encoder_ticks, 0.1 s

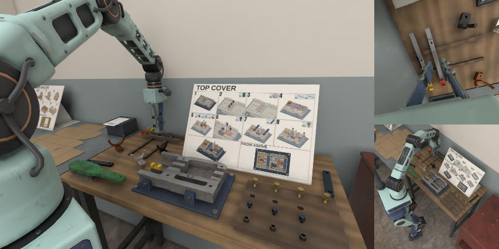R joints -36 58 -6 62 6 61 -75, 565 349 57, -2 -1 -100, -96 -26 2, 27. Torso joints 383. Base. Camera 53 -311 360, 68 64 -34, 67 -74 -6
1636,2712,1978,2754,2116,2741,1191,27,383,0,0,2048

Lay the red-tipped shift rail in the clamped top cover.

1638,2718,1981,2764,2117,2718,1190,27,383,0,0,2048
